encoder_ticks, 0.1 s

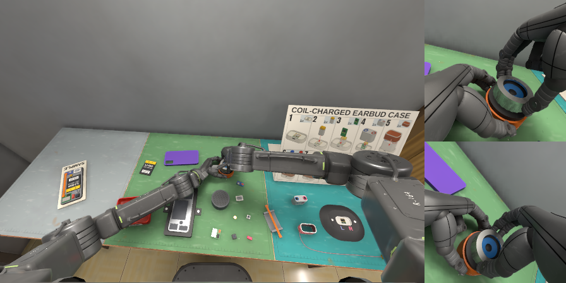R joints 62 33 -93 107 24 -68 78, 493 -57 858, 0 0 -100, 99 16 0, 46, tips 13 9 105, 20 68 105, 5 68 105, -9 35 47, -18 35 43. L joints 25 26 -64 90 -4 -17 112, 493 -45 822, 9 -86 -50, -99 -10 0, 57, tips 13 -4 105, 20 -74 105, 5 -73 105, -8 -35 47, -18 -35 43. Torso joints 773. Base. Camera 130 0 1438, 64 0 -77, 0 -100 0
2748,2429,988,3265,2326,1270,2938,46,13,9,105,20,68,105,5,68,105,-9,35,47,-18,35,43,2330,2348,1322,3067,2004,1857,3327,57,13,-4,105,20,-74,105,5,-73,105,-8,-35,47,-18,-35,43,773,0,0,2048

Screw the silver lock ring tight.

2749,2429,988,3265,2329,1273,2933,44,13,8,105,20,69,105,5,69,105,-9,34,47,-18,35,43,2329,2347,1324,3064,2003,1858,3327,42,16,-49,92,18,-48,101,5,-54,101,-8,-36,47,-18,-35,43,773,0,0,2048
